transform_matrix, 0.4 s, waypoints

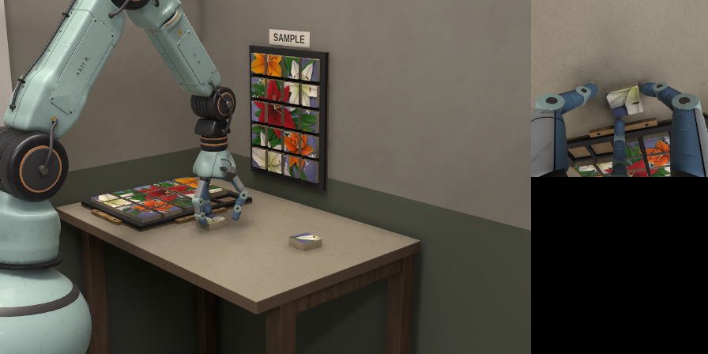R 420 49 29, 0 0 -100, -70 71 0, 72, tips 0 -44 146, 38 22 146, -38 22 146. Base. Camera -568 -1232 542, 64 72 -26, 75 -67 -1
matrix: -0.712 -0.702 -0.004 0.420 -0.702 0.712 0.001 0.049 0.002 0.004 -1.000 0.029; gripper: 0.072; thumb: 0.000 -0.044 0.146; index: 0.038 0.022 0.146; middle: -0.038 0.022 0.146
base: 0.000 0.000 0.000

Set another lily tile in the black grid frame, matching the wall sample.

matrix: -0.712 -0.702 -0.002 0.420 -0.702 0.712 0.002 0.049 0.000 0.003 -1.000 0.021; gripper: 0.057; thumb: 0.000 -0.035 0.146; index: 0.031 0.018 0.147; middle: -0.031 0.018 0.147
